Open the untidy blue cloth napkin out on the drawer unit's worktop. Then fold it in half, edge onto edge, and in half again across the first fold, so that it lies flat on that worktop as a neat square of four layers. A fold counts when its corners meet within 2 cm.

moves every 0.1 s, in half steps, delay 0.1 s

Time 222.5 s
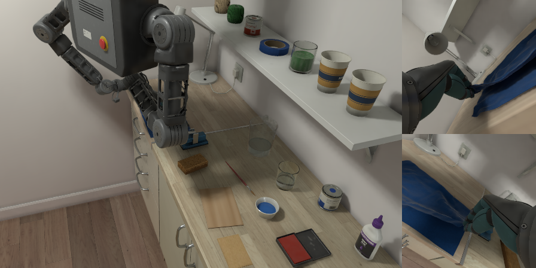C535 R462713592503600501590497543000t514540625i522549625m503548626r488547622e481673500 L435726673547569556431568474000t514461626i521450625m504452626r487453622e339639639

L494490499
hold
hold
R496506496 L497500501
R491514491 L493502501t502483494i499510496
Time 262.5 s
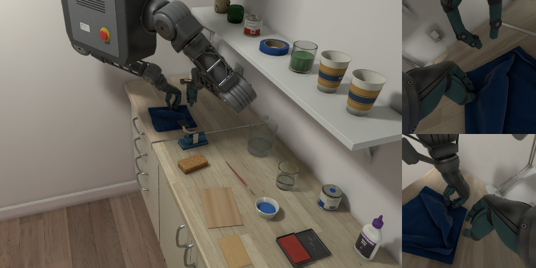C535 R496716624495600497481502598020t515529624i521564625m504565625r487565621e537646520 L476733643500600500410500456006t515467624i521445626m504447626r488446622e370661660

Li500505500m500505500r500505500
Lt500495500i500506499r500504500
Lt500493500
Lt499493500
Lt499493499
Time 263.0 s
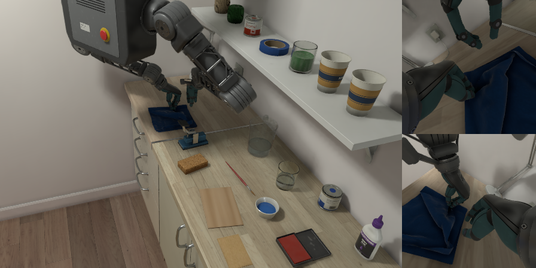C535 R496716624495600497481502598020t515529624i521564625m504565625r487565621e537646520 L476733643500600500410500456000t515462625i521451625m504452626r488452622e370661660

Lt500492499
L500500500t500493498i500503499m500503499
Lt501489496i499506498m500504498
Lt501485494i499509497m501506497
Lm501505497
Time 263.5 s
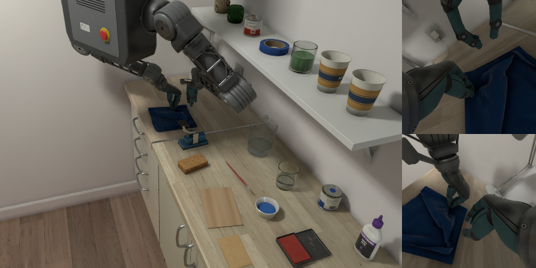C535 R496716624495600497481502598020t515529624i521564625m504565625r487565621e537646520 L476733643500600500410500456000t515459625i521450626m504453626r488453622e370661660

hold
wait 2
L500492500
L502484501t501490496i498507497m500500499r500499500
L504478502t501498498i499499500m500494500r499494500e503492513
L504476502t500503499i500497499m500491501r500492500
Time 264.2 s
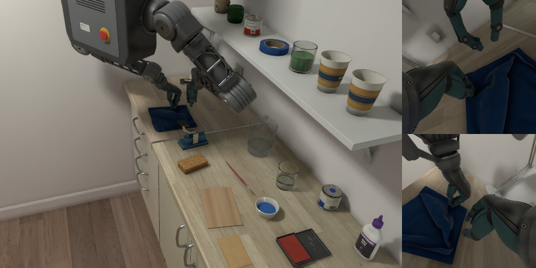C535 R495716624495600497481502598020t515529624i521564625m504565625r487565621e537646520 L476731643500600500410500456000t515457624i521449626m504454625r488452622e370661660

L506476501t500511500i500490499m500485501r500485501
L509478500t500506501i500494500m500492501r500494500
L513480500t500512501i500488500m500488500r500489500
L515482501t500506500i500495500m500495500r500496499
L513484500t500510500i500491500m500490500r500490500
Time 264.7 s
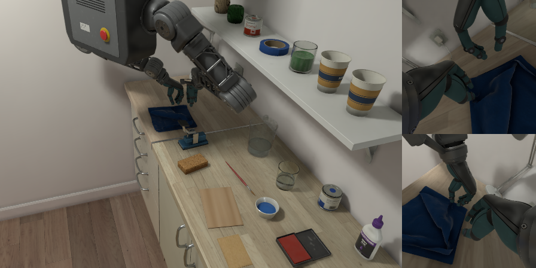C535 R496716624495600497481502598020t515529624i521564625m504565625r487565621e537646520 L479725643500600500410500455015t515468625i521438625m504438625r487437622e372659663

L512486499r500494500
hold
L503498499
hold
hold
L493506496t500501500i500499500r500499500
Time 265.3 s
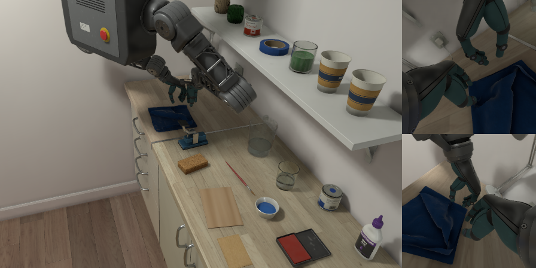C535 R495716624495600497481502598020t515529624i521564625m504565625r487565621e537646520 L481723643500600500410500456030t515475625i521431626m504430625r487430622e374660663

L482512491t500502500i500498500m500498500r500498500
L473518487
L471520486t500502500
L475522487
L480524490
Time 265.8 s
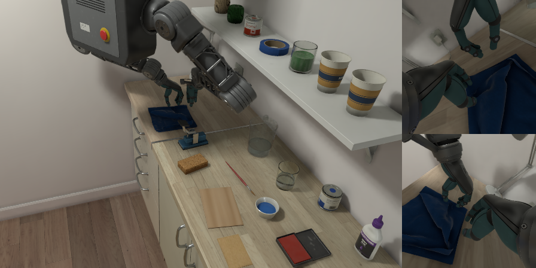C535 R496716624495600498481502598020t515529624i521564625m504565625r487565621e537646520 L475727641500600500410500456034t515477625i521429626m504428625r487428622e370660661

L489524495
L496522498
L500520500
L500518500
L500512500
